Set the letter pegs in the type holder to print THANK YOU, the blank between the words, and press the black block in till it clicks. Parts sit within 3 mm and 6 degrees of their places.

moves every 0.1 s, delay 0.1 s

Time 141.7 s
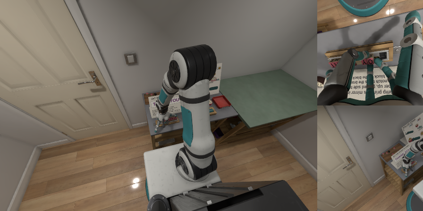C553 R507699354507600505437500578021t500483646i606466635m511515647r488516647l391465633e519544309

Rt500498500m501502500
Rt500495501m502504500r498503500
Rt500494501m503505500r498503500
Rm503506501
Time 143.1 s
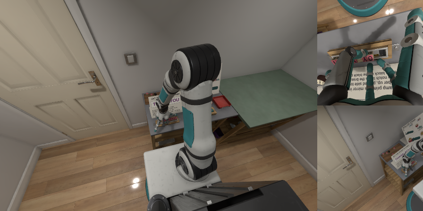C554 R506695354506600505439500579032t500478647i610464632m515522647r486519647l390464632e521542306

R489457522500506500500t500499500r499500500
R486455529500507500500t500501500i499500500m499499500r500499500l499500499
R484455533500507501500i496501503m499498499l501500500
R484456535500507502500i495501504
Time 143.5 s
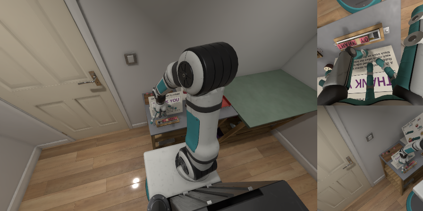C553 R502679361507600504445500583029t500479646i612464629m514519646r487518646l390464631e523538298

R484458536501507503500i498501502
R483462540502507503500i498501502r501500500l498499498
R482468543503507503500i498501502
R480479548503506504500l497499497
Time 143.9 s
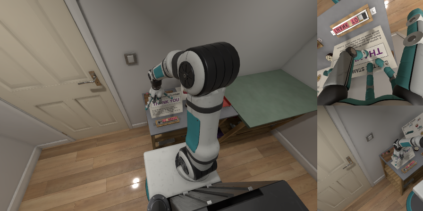C553 R493659379504600505456497590026t500480646i608465633m513518645r487517646l394465636e523539298

R480492551503506504500
R481508550503507504500i499500501
R481520546504507504500
R483532540504507503500
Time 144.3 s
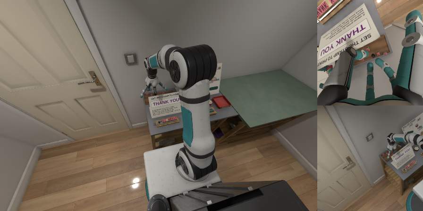C554 R484655400499600508465492593026t500480646i606466635m513518645r488517646l395466636e519546311

R484540536503507503500
R485545533502506502500
R486546531502506501500
R487543527501506500500
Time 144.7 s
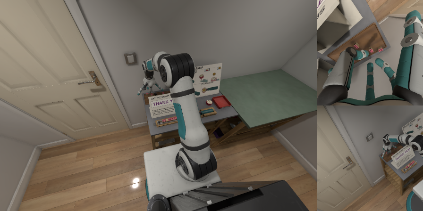C554 R476671417497599511475488596026t500480646i606465635m513518645r488517646l396466637e512560327

R489539523501505500500
R491532519501504501500
R494524514501503501500
R496515509501502500500
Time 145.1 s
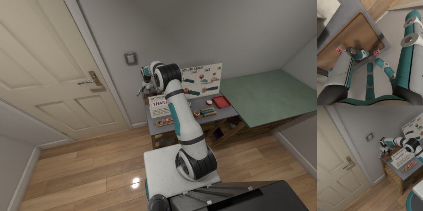C554 R471688428498599512482488598026t500480646i606465635m513518645r488517646l396466637e507576338

R498509505501502500500
R499504502
hold
hold
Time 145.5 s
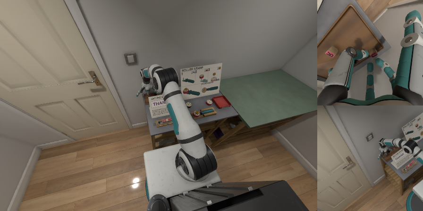C554 R470693431498599512485488598026t500480646i606465635m513518645r488517646l396466637e506582340

hold
hold
R499500502
R496503504
R493507505
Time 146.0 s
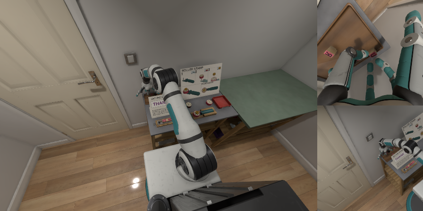C554 R469694431498599513485487598026t500480646i606465635m513518645r488517646l396466637e505582340

R493510505
R496511503
R500511501t500500501i507498494m500501501l491498492
R501508500t500503501m498498501r502497501
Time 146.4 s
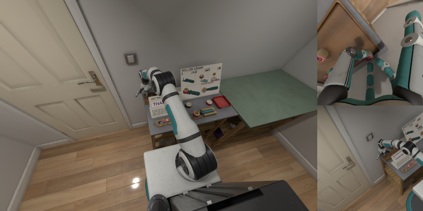C554 R466699433498599512485488598026t500480646i606465635m513518645r488517646l396466637e504588342

R501504499m496495501
Rt500505500m498497500r502496500l495498495
R501499499m497496500r503496500
Rt500502499m499499499r501498499
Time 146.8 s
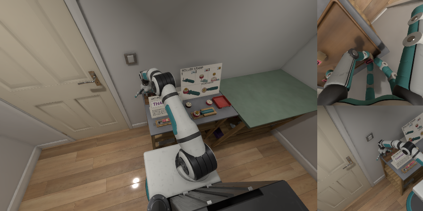C554 R466701433498599513485487598020t500483647i612464630m511515647r489515647l391465633e503589343

Rt500502499i498501502m499498499r502498499l498499498
Rt500503499i497501503m499498499r502497499l499500499
R501495498i496501503
R502489495r501498499l499500499
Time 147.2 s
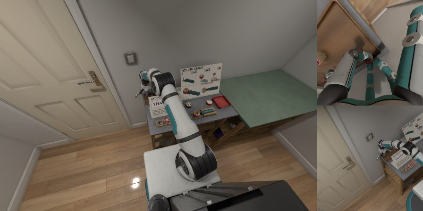C554 R466701433498599513485487598016t500485647i611464631m510514646r491513647l392465634e503589343

R503480491500502500500l499499499
R503473487500503500500i497501502
R504463483500504500500
R505455479500505500500
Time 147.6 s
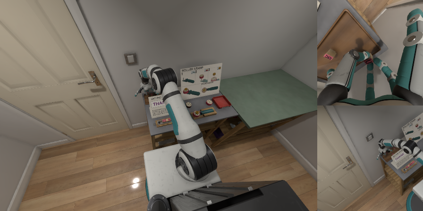C554 R467691429499599513488487598016t500485647i607465634m510514646r491513647l393465634e504582340

R505450476500506500500
R505448475500506500500
R506449473499507500500
R507451469498509500500
